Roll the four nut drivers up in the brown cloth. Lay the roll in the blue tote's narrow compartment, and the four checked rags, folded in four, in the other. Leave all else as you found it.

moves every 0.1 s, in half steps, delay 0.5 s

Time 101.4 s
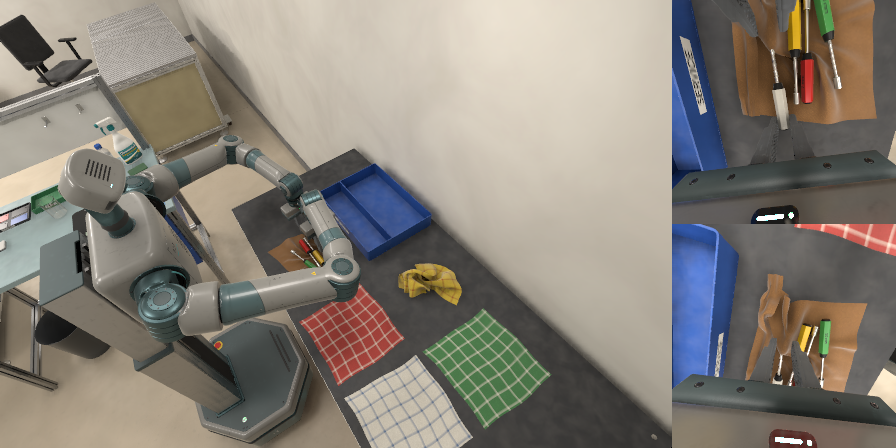C549 R451775453500600500421500439028e475700372 L429780482500600500420500440021e363706535

R497512500
R499512499
R499512499
R499512499
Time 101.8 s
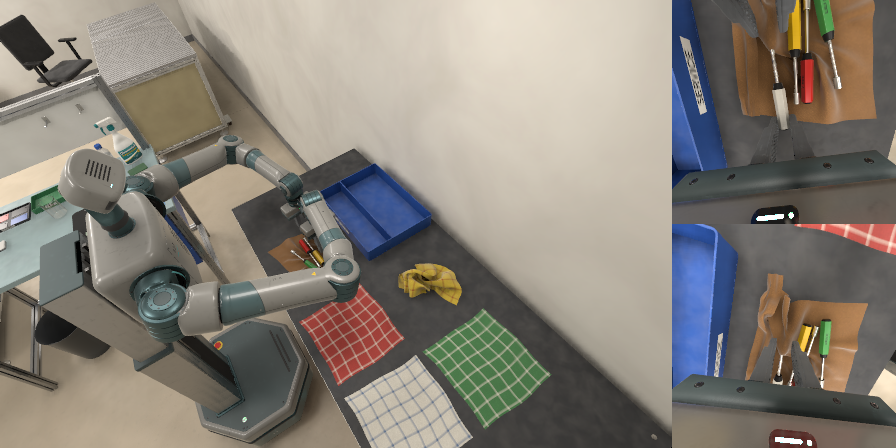C549 R451776453500600500420500439028e475700372 L429780482500600500420500439021e363706535

R497512500
R497512500
R497512500
R496514499
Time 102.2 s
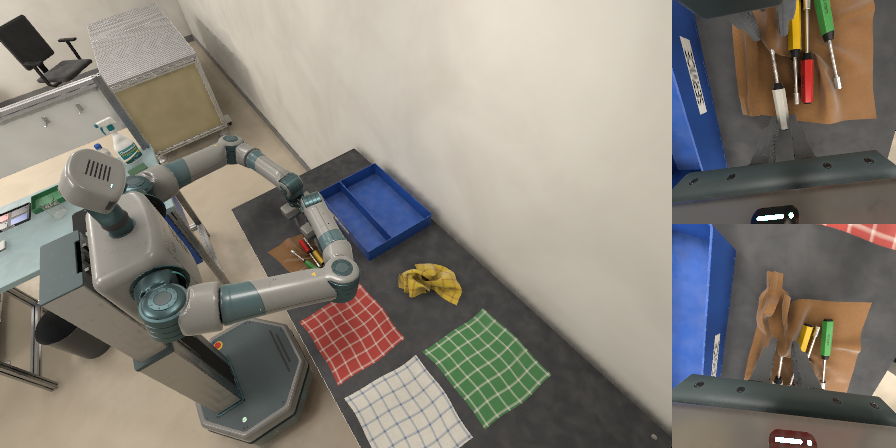C549 R451778453500600500420500439028e474702372 L429780482500600500420500439021e363706535

R496514499
R497512500
R500508500
hold
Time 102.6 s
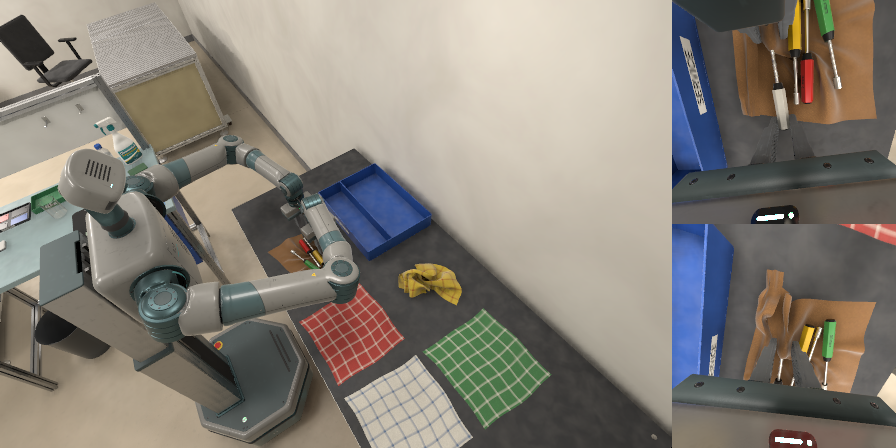C549 R451781454500600500420500439028e474703372 L429780482500600500420500439021e363706535

hold
hold
hold
hold
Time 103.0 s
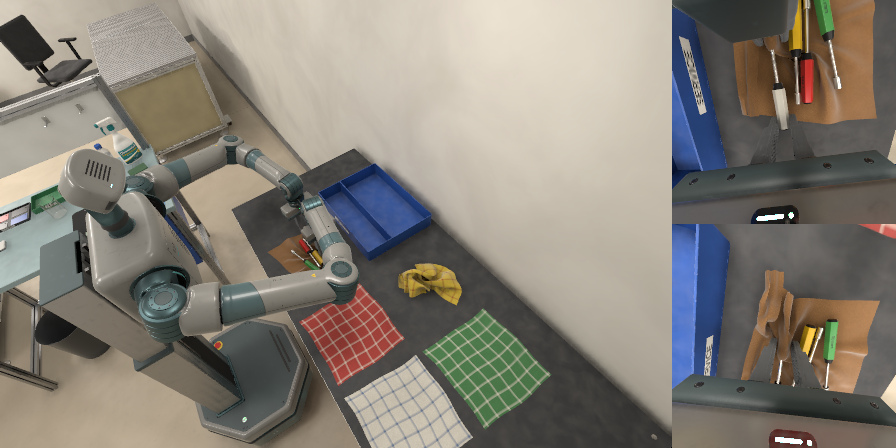C549 R451783454499600500420500439028e473704373 L429780482500600500420500440021e363706535

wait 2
R499500499
R499504499
R499510499
R499512499
R497514497
R497514497
